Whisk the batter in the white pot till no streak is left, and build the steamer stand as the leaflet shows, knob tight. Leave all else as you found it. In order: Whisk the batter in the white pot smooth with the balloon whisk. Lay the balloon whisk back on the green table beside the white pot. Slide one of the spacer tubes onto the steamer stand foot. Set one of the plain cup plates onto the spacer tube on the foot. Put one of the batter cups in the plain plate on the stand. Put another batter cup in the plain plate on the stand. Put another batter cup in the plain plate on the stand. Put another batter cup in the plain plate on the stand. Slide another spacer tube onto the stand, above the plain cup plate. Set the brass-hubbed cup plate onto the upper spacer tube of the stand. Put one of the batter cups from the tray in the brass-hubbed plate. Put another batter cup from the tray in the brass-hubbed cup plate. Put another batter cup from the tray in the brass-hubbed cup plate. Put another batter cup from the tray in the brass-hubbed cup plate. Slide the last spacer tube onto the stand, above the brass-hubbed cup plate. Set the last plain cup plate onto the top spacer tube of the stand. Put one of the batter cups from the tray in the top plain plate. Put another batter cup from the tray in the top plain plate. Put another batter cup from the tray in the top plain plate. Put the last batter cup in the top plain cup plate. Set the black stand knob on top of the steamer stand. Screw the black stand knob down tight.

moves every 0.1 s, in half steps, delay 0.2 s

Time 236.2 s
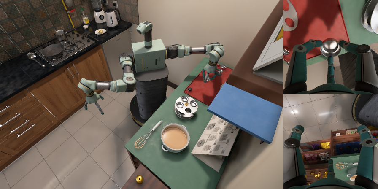C551 R402724404500600500599500517142t500418647i571541647m429541647e466685422 L618720458500600500442500419053t500534646i530483646m470482646e647689512

L408468370498492501500
L406476370498490501500
L402484372500490500500
L398494373
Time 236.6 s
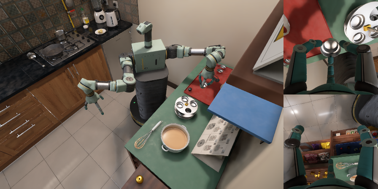C551 R402724404500600500599500517142t500418647i571541647m429541647e466685422 L605716438500600500445500416053t500534646i530483646m470482646e639682491

L395504376499492498500
L393518381497492499500
L396532389497490499500
L415558412498492501500
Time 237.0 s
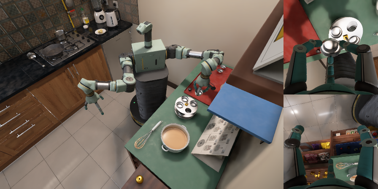C551 R401725404500600500599500517142t500418647i571541647m429541647e466685422 L591715419500600501449501414053t500534646i530483646m470482646e626679471

L436582436e444568433
L464594464e474578463
L481590483
L494564496
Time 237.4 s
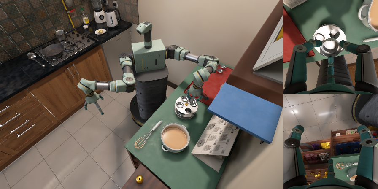C551 R401725404500600500599500517142t500418647i571541647m429541647e466685422 L578724405500600500452500412053t500534646i530483646m470482646e616686460

hold
hold
hold
L499500503
